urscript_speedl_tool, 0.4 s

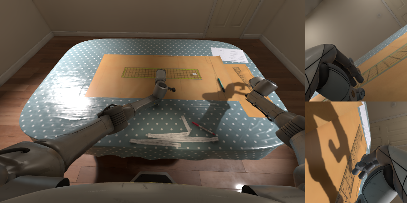R 726 645 586, 64 76 10, -2 -11 99, 59, tips 13 14 134, 26 88 135, 6 89 135, -11 43 71. L 68 636 697, 2 78 62, -3 62 -78, 10, tips 17 -38 133, 25 -63 135, 6 -65 134, -11 -44 67. Camera 663, 0 80 59, 100 0 0

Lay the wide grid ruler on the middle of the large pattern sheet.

speedl(in_tool([0.000, 0.000, 0.000, 0.00, 0.00, 0.00]), a=5) # right
rq_move(111) # right
set_thumb([0.000, 0.000, 0.000]) # right
set_index([0.000, 0.000, 0.000]) # right
set_middle([0.000, 0.000, 0.000]) # right
set_ring([0.000, 0.000, 0.000]) # right
speedl(in_tool([0.000, 0.016, -0.015, 0.00, 0.00, 0.00]), a=5) # left
rq_move(235) # left
set_thumb([-0.004, 0.025, 0.007]) # left
set_index([0.001, -0.004, 0.003]) # left
set_middle([0.001, -0.005, 0.004]) # left
set_ring([0.000, -0.002, -0.005]) # left
